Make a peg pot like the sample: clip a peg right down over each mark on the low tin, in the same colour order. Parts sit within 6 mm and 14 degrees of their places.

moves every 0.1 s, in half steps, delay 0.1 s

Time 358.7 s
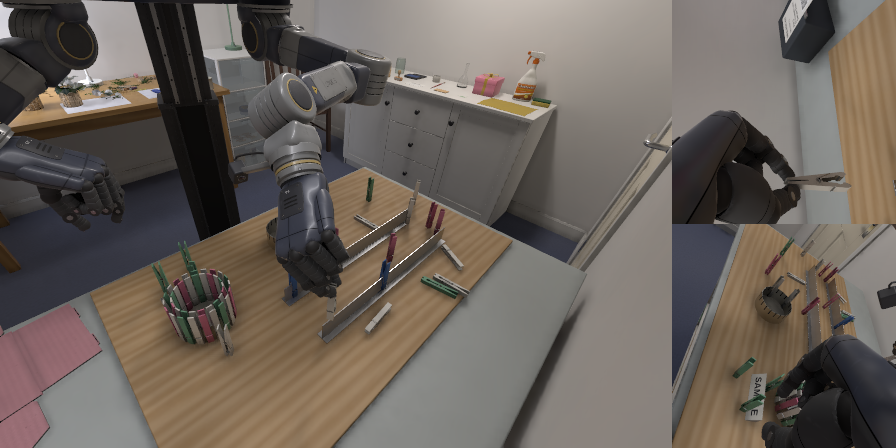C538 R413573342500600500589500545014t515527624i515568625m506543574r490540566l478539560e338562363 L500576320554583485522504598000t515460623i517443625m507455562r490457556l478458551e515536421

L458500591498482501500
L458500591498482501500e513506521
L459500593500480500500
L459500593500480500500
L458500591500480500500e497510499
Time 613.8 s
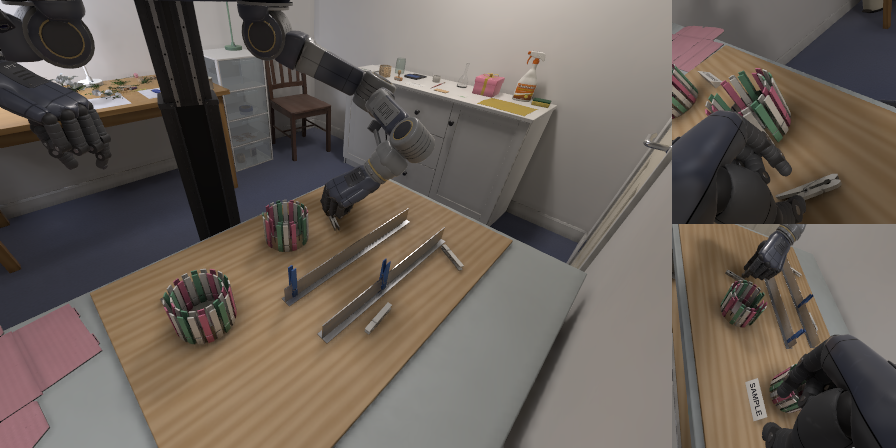C538 R407556356500600500600500507014t515526624i515568625m507544574r490541566l479539559e309522372 L504605398485595527594505535011t516472624i515435625m507457574r490460566l478461559e526556466

L500494496520500507500
L501496497512500503500
L500498500505500502500
hold
hold
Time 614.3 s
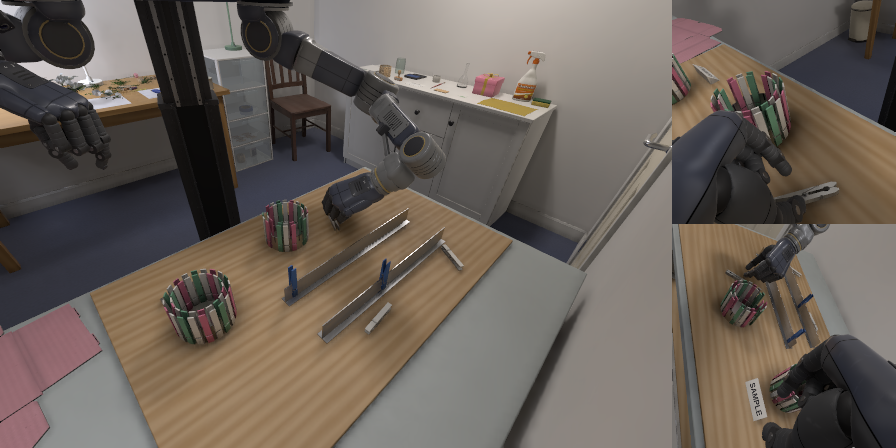C538 R407556356500600500600500507014t515526624i515568625m507544574r490541566l479539559e309522372 L504604397479588542593505536011t516472624i515435625m507457574r490460566l478461559e526554457

hold
L496516502504508500500
L494530501507516501500
L494536501507512501500
L496534502
L499524503e497502493
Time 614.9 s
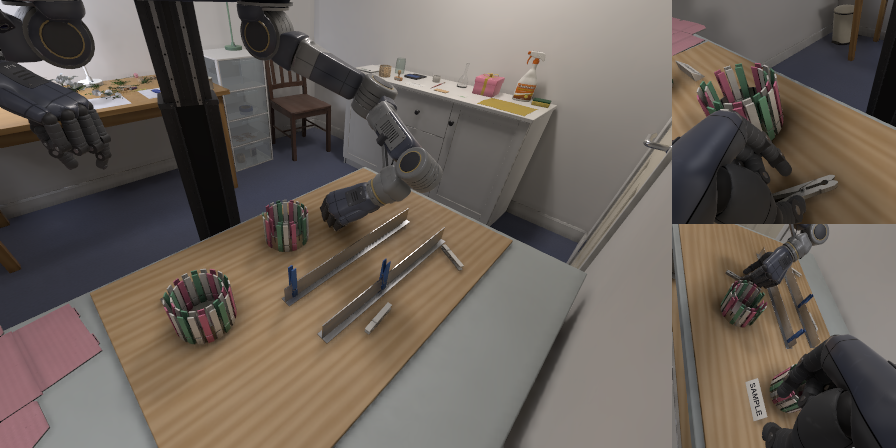C538 R407556356500600500600500507014t515526624i515568625m507544574r490541566l479539559e309522372 L503609397482586547596504529011t516472624i515435625m507457574r490460566l478461559e524556451

L499514503
hold
L499506503t498498500i500504500
hold
Lt498497500i500505500
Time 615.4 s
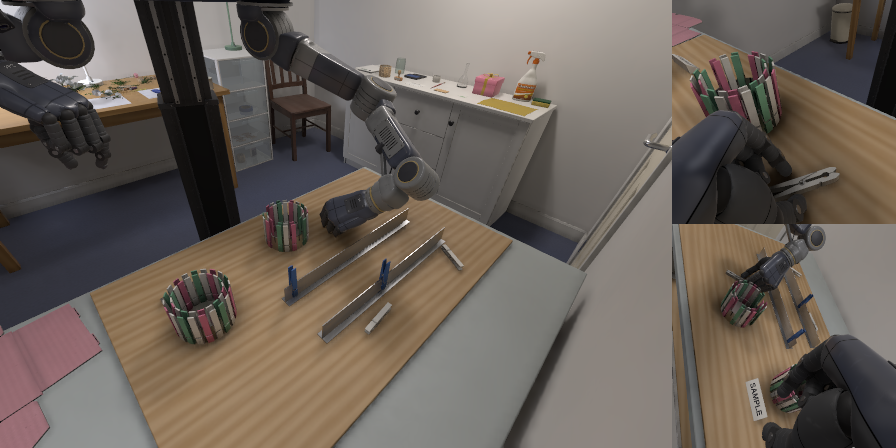C538 R407556356500600500600500507014t515526624i515568625m507544574r490541566l479539559e309522372 L503613397482586547596504529010t517471624i515436625m507457574r490460566l478461559e524556450

Li501505500
Lt498497500i501505500
Lt498497500i501505500
Lt498496500i500505500
Lt498498500i500503500
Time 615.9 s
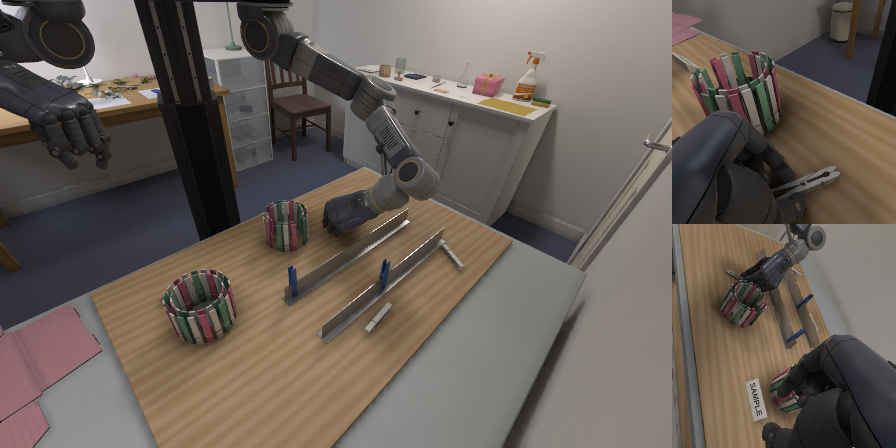C538 R407556356500600500600500507014t515526624i515568625m507544574r490541566l479539559e309522372 L503613397483586547596504529005t517469624i516443626m507457574r490460566l478461559e524556450

Lt498496499i500504498
Lt498492498i501508497m500500497r500500497l501500498
Li501507497
L497504503t498491498i501507498m500500497r500500497l501500497
L497500503m500500497r500500497
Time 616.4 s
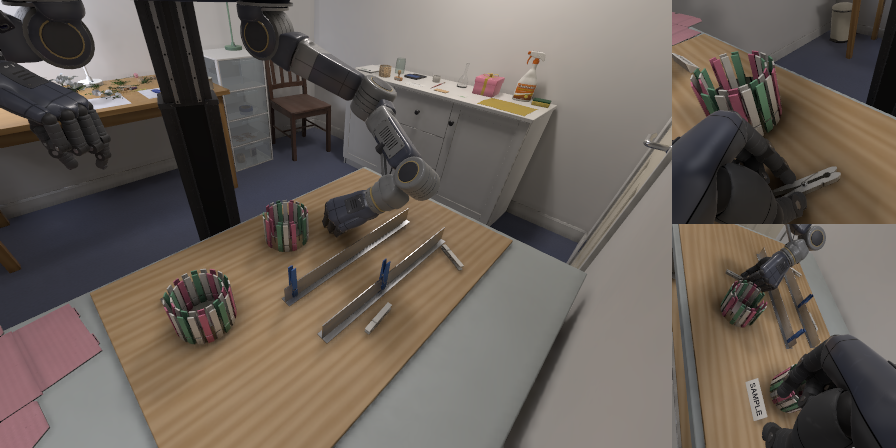C538 R407556356500600500600500507014t515526624i515568625m507544574r490541566l479539559e309522372 L503613397483586547596504529003t518469624i516446625m507456571r490460564l479461558e524556450

L497496503m500500497r500500497l500500498
L497490503m500500497r500500497l500500498
L499484503t500493498m500500497r500500497l500499498
L499478503t501496499i501505498r500499498l500499498
L499474503l500499499
